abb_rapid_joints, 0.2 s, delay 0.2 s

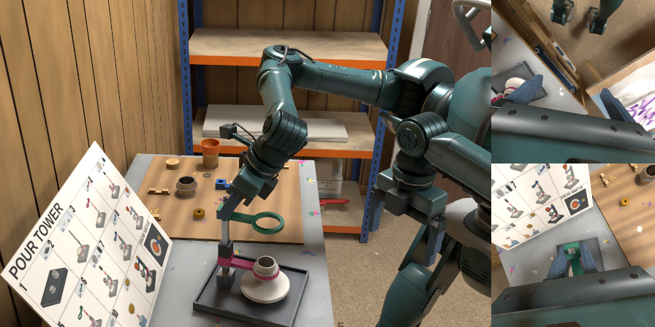R joints 106 38 -102 95 -106 97 109, 544 -252 199, 29 -41 -86, -81 -58 0, 25. L joints 98 18 -82 110 -80 97 -87, 352 6 198, 0 0 -100, 0 100 0, 110. Torso joints 398. Base. Camera 1010 422 754, -53 -70 -49, -80 60 1
T_ROB_R: MoveAbsJ [106.0,37.8,-101.8,95.2,-106.1,97.4,108.8], vmax, fine, tool0;
T_ROB_R: g_MoveTo 25.1;
T_ROB_L: MoveAbsJ [97.9,17.7,-82.4,109.6,-79.5,96.9,-87.0], vmax, fine, tool0;
T_ROB_L: g_MoveTo 110.0;
Set_torso [397.6];
Set_base [0.0,0.0,0.0];

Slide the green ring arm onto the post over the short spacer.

T_ROB_R: MoveAbsJ [102.4,37.9,-104.0,96.2,-109.1,93.9,111.4], vmax, fine, tool0;
T_ROB_R: g_MoveTo 0.0;
